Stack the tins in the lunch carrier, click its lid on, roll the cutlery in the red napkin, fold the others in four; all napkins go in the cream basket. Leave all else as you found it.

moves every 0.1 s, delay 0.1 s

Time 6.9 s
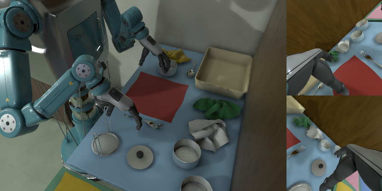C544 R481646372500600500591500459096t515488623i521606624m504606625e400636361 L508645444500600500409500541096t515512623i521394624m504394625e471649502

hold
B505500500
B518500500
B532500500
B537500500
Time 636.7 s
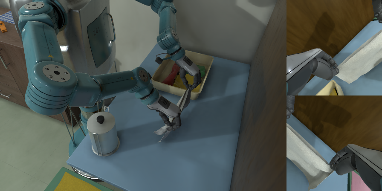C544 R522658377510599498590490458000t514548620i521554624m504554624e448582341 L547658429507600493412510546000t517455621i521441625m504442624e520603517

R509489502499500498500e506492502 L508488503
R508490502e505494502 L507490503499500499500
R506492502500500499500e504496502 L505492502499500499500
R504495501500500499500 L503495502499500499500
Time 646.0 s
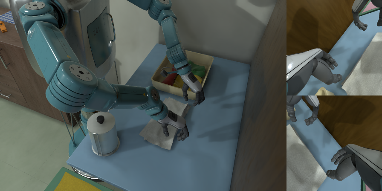C544 R526677379500600500599500484031t515524624i521570625m504570625e457586345 L550677424503600498426503567030t515476625i521431626m504430626e517608510

R491496509500484500500e493496496 L493496496500515499500t500501500i500499500m500499500
R492496510500484500500t500497500i500503500m500503500e493497496 L493497495500516500500t500504500i500497500m500497500
R492497510500484501500e493498496 L493497495500516500500t500501500i500499500m500499500
R492497510500484501500t500497500i500502500m500502500e493497496 L494497496500515499500t500503500i500497500m500497500
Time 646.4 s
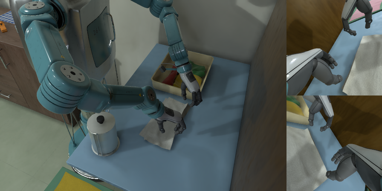C544 R522675383500600499599500511038t515521624i521573625m504573625e452585343 L547675422504600497446504584036t515479625i521428626m504428626e519604511

R492496510500484500500i500502500m500502500e495496497 L493496496500515499500t500501500i500499500m500499500
R491496510501484500500t501497500i500502500m500502500e497494498 L493496495501515499500t500504500i500496500m500497500
R491497510501484500500i500502500m500502500e497494498 L493497495501515500500t500501500i500499500m500499500
R492497510500484500500t500497500i500502500m500502500e499494499 L494496495500515500500t500504500i500497500m500496500
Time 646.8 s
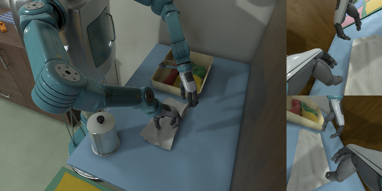C544 R519674387500600500595500532042t515518624i521575625m504575625e451583342 L545674420504600497463504593040t515481625i521425626m504426626e519602511

R492497510500484500500i500502500m500502500e503491501 L494496496500515499500t501501500i500499500m500499500
R491497510500484501500t500498500i500502500m500502500e505489502 L493497496500516499500t501504500i500497500m500497500
R491496510500483501500t500498500i500502500m500502500e507487503 L493497496501516499500t500501500i500499500m500499500
R491497511500483500500t500498500i500502500m500502500e510485505 L493497495501516499500t500503500i500497500m500497500
